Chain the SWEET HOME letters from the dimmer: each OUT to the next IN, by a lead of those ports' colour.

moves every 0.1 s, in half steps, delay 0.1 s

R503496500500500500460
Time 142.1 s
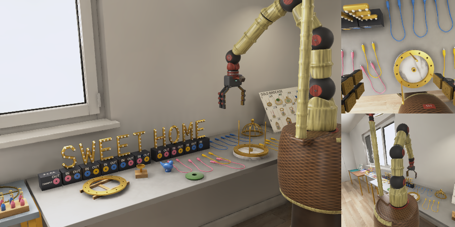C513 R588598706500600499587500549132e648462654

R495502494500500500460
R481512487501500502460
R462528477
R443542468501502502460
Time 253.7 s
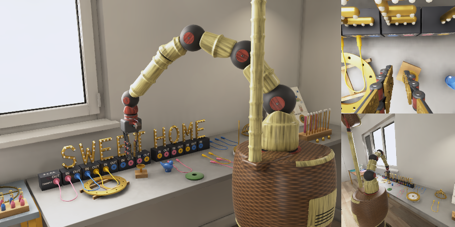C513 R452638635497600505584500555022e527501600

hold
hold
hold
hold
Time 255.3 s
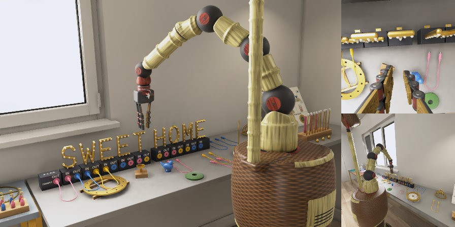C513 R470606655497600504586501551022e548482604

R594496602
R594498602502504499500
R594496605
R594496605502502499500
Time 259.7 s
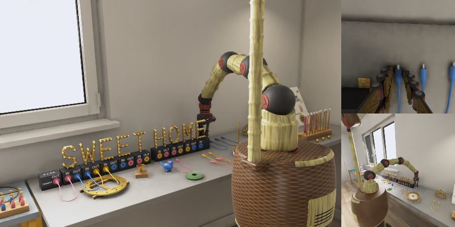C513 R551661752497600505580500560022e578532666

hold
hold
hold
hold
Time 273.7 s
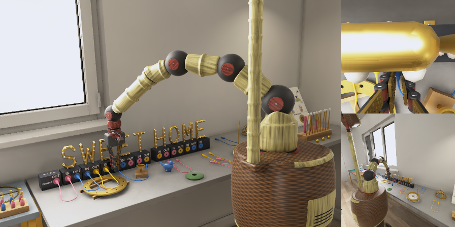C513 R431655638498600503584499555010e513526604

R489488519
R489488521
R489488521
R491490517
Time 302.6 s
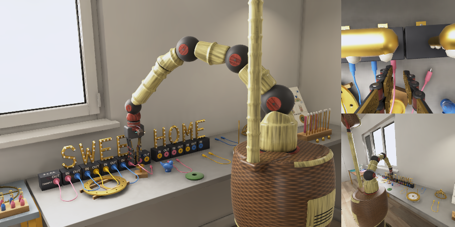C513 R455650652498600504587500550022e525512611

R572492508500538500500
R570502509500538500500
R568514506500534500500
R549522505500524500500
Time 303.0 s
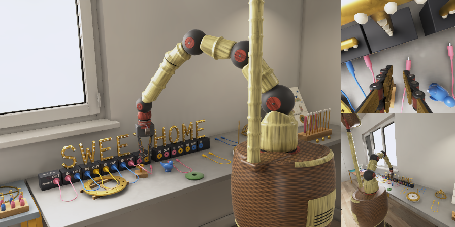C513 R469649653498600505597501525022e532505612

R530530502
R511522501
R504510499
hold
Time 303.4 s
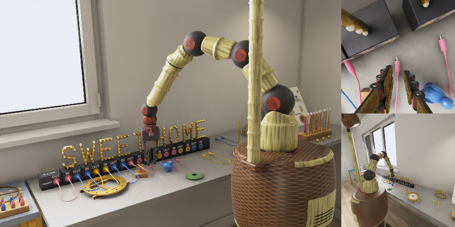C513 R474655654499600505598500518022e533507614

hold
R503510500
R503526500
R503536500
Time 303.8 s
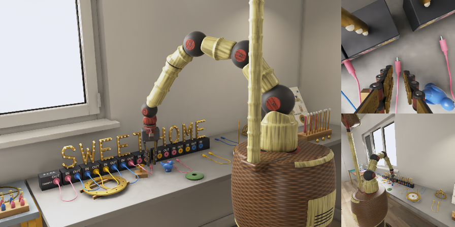C513 R474656654499600505598500518022e533507614

R500528500
R502514499
hold
R504500499502500499500
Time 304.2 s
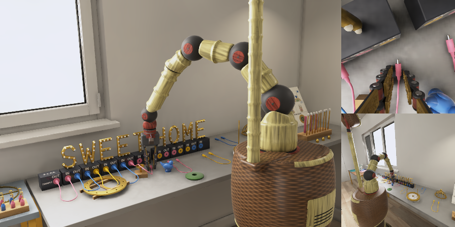C513 R473661654499600505598500518022e531511615

R504500499502500499478
hold
hold
hold
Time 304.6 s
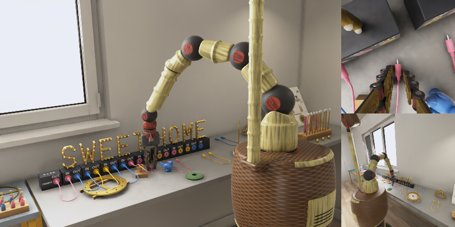C513 R473661654499600505598500518020e530511615

hold
hold
hold
hold
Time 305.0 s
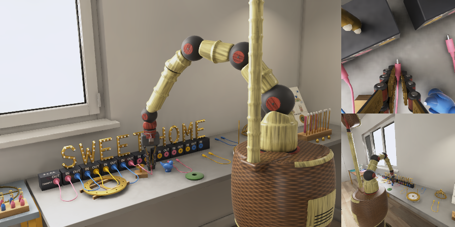C513 R473662654499600505598500518011e530512615

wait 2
R501480492500494500500
R496458485500490500500
R489428476500484500500
R484406467500480500500
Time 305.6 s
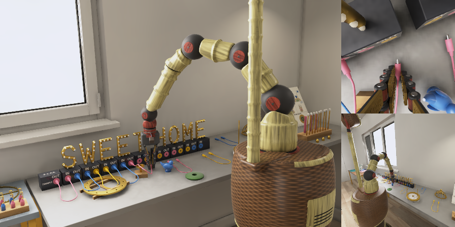C513 R473659653499600505598500521010e531509613

R481392459500476500500
R477388454499474498500
R475386451499472498500
R474388454499472498500
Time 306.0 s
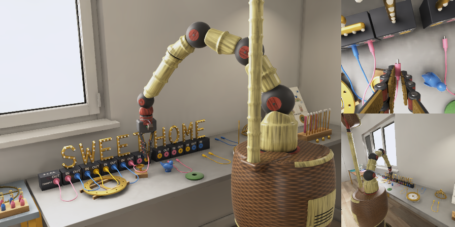C513 R469639645498600506593500537010e536496605

R481394469499476498500
R489408493499480498500
R504462538497488500500
R515524572
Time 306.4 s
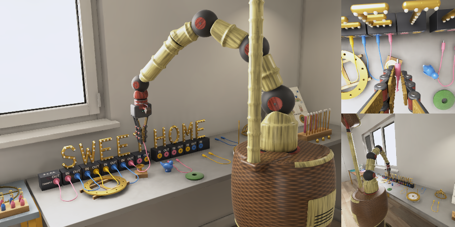C513 R465618639498600505585499552010e542486598

R514584570
R500608546
R494614522
R494606512
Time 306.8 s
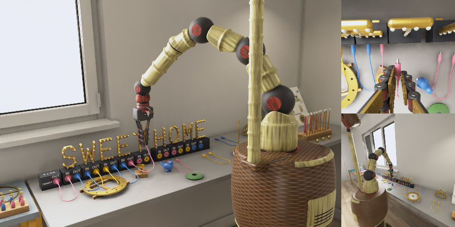C513 R466631651498600503584500554010e537495607

R494586512
R497570512
R495550514
R496538511
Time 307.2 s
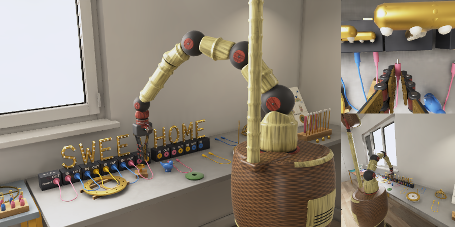C513 R464650654498600504584500554010e530507612

R498518507
R501506502
hold
R502494499
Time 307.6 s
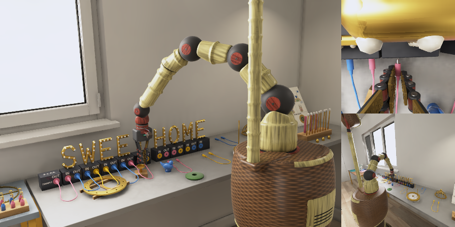C513 R463655656498600504584500554010e528512614

hold
hold
hold
hold
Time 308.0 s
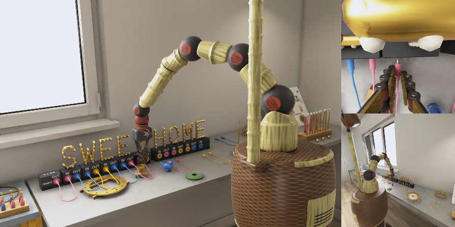C513 R463655656498600504584500554010e528512614

hold
hold
hold
R500496503500498500500
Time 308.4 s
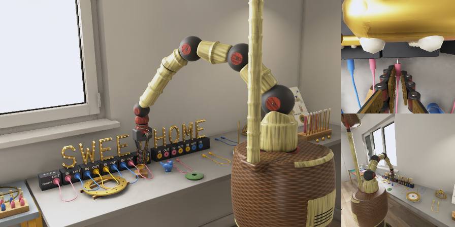C513 R463655656497600504584500554010e528512614

R498498507
R497498510
R497496510
R495494509
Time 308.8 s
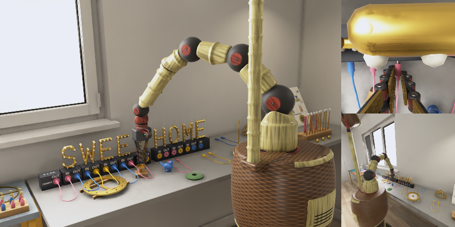C513 R462655657498600504584500555010e528513615

R495492509
R491492512
R489490516
R488490517
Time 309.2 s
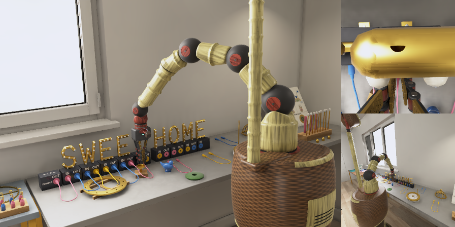C513 R461655658499600503584500555010e527514616

R485488519
hold
hold
R495492506
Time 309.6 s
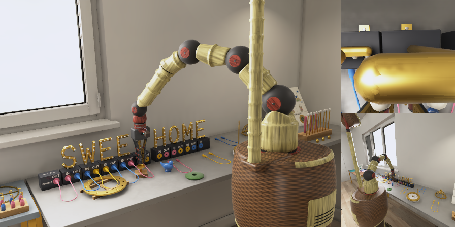C513 R461655659500600502584499555010e527516617

R500494503
R502496499
R505496496
R506496495
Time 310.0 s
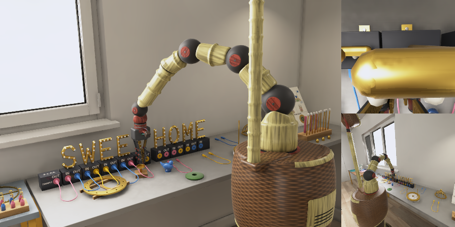C513 R461655659498600503584500555010e527515616

hold
R505496496
hold
R505496496500500500512
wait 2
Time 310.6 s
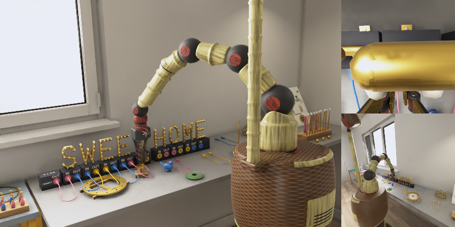C513 R461655659497600504584500555010e528514616

hold
R503496498
hold
hold
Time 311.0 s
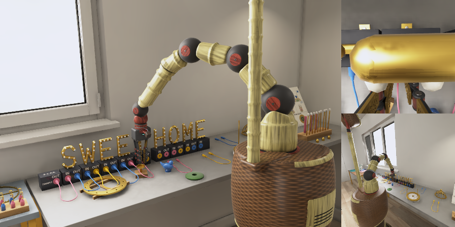C513 R461655659497600504584500555023e528514616

hold
hold
R504474499
R504452499
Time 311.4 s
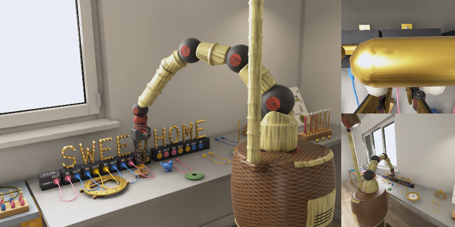C513 R461655659498600504584500555023e528514616

R508418501
R517398502
R527376509
R541372517
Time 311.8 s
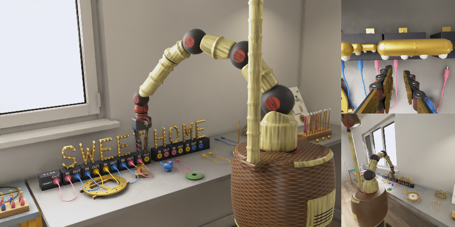C513 R463639659497600504584500555023e532504613

R560376525
R577388534
R593408542
R605426550
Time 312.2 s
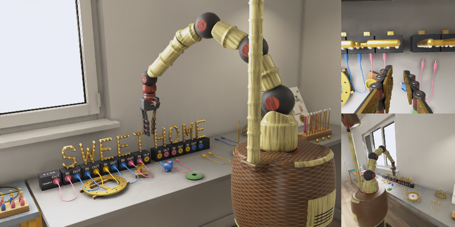C513 R475615664496600504584501555023e546488610

R617446556
R622460560500498497500
R625478560
R625488560500498497500
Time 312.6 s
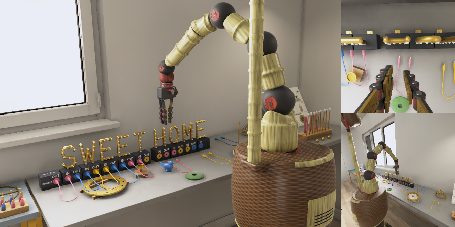C513 R498605676497600504583501556023e561479611

R628496560499498498500
R628496560
R627496563502498499500
R626496562
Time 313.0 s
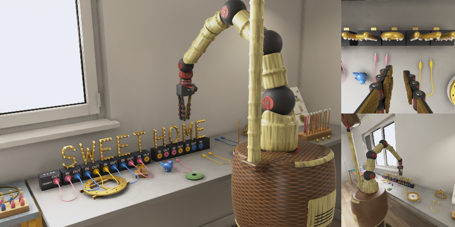C513 R523605688496600503582501557023e573475615

R626498562
R626498562500498497500
R626498562
R626498562
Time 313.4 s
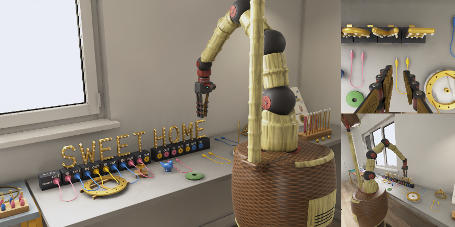C513 R548605701496600503582501558023e583475619

R626498562502498499500
R628498560
R627500559
R625498560
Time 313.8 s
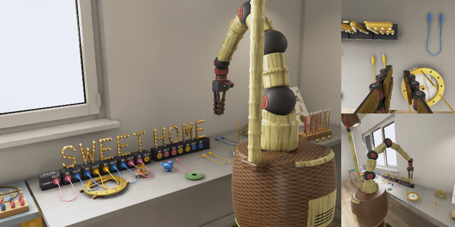C513 R573605713496600503581501559023e593476626

R625498560500498497500
R623498561
R624498558502498499500
R624498558503498498500
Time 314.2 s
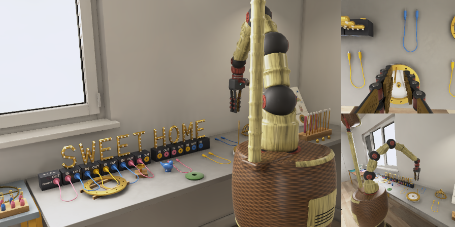C513 R598605726496600503580501560023e604480633

R624500558
R621510558
R618522558502498499500
R616536555
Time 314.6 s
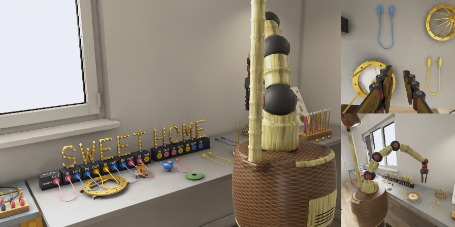C513 R623606738496600504580501560023e615487642

R608554551
R596568545502498499500
R578584536
R563592529
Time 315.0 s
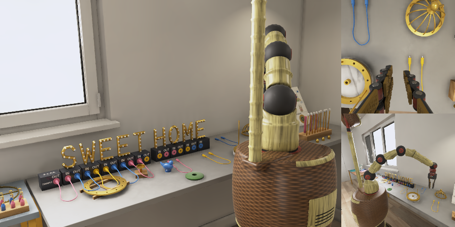C513 R645618749495600503579502562023e626501653

R547600522
R532606516503498498500
R519608508
R511602504
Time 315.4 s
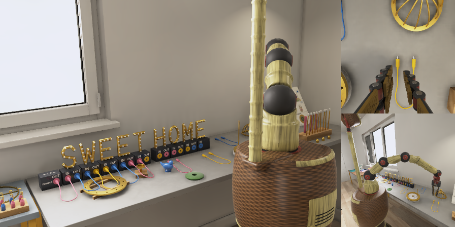C513 R654639754496600504578501563023e633518661

R506580501
R502554499
R498524497
hold
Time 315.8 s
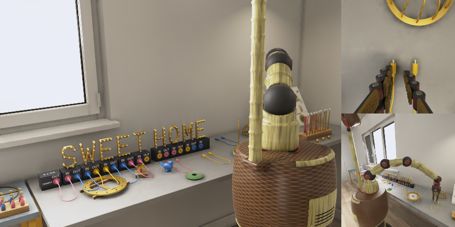C513 R656655755496600504578500563023e635530665

R498496497
R499496498500498500500
hold
hold
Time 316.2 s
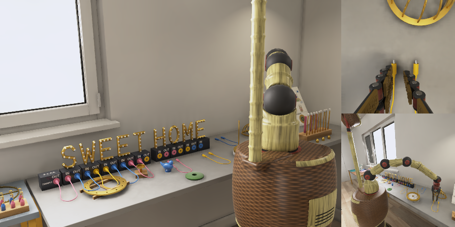C513 R655655755496600504577500563023e635530666

hold
hold
R498496494
R498496494
hold
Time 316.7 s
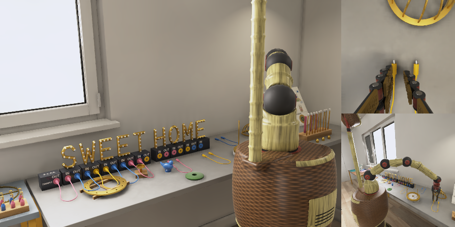C513 R655655754496600504577500563023e635530666

R498494497
hold
hold
R496510488500506500500
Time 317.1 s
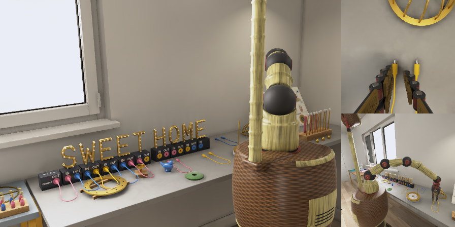C513 R655655754496600504577500563023e635530665

R491524482500512500500
R492532483
R497526492502504499500
R500516497
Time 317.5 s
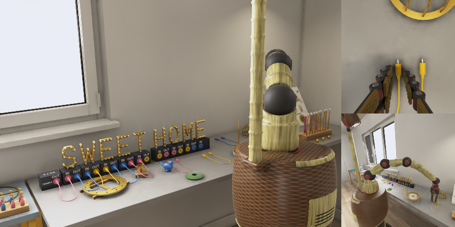C513 R654660752497600504581500559023e634531666

hold
R499500496500500500500
R499500496500500500477
hold
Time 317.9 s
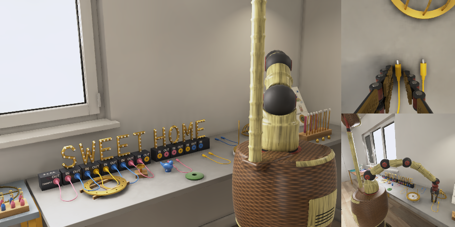C513 R654661752497600504581500559022e634532666

hold
hold
R500500497
hold
